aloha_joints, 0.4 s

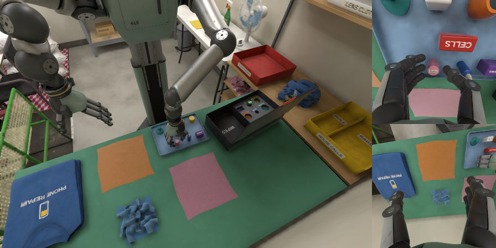R joints 135 46 -136 106 -71 25 52, 515 -326 355, 0 0 -100, 0 100 0, 126, tips 0 -75 145, 23 74 147, 0 74 147, -23 74 147. L joints 78 4 -114 77 -62 -11 74, 504 -6 41, 7 1 -100, 0 100 1, 36, tips 0 28 145, 23 -26 146, 0 -26 147, -23 -26 146. Torso joints 833. Base. Camera 955 -128 820, -55 21 -81, 35 94 0
[1.358, 0.076, -1.989, 1.353, -1.088, -0.189, 1.294, 0.29, 0.000, 0.028, 0.145, 0.023, -0.026, 0.146, 0.000, -0.026, 0.147, -0.023, -0.026, 0.146, 2.349, 0.811, -2.379, 1.857, -1.237, 0.429, 0.906, 1.00, 0.000, -0.075, 0.145, 0.023, 0.074, 0.147, 0.000, 0.074, 0.147, -0.023, 0.074, 0.147, 0.833, 0.000, 0.000, 0.000]

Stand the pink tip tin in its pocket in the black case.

[1.358, 0.076, -1.989, 1.352, -1.087, -0.189, 1.294, 0.17, 0.000, 0.019, 0.145, 0.023, -0.019, 0.146, 0.000, -0.018, 0.147, -0.023, -0.019, 0.146, 2.349, 0.811, -2.379, 1.857, -1.237, 0.429, 0.906, 1.00, 0.000, -0.075, 0.145, 0.023, 0.074, 0.147, 0.000, 0.074, 0.147, -0.023, 0.074, 0.147, 0.833, 0.000, 0.000, 0.000]
